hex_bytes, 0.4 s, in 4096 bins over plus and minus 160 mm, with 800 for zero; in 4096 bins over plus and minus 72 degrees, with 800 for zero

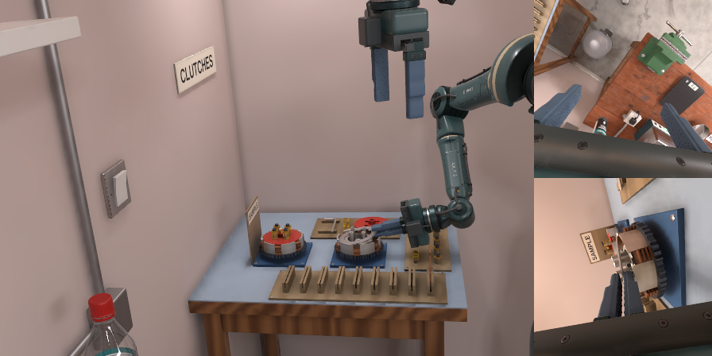R 218 657 1492, -95 22 22, 21 98 -5, 5. L 158 187 850, 0 100 0, 18 0 -98, 110. Base. Camera 724, -3 31 95, 100 9 0

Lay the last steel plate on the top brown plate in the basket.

807826759800800800EE4800800800800800800000800800800
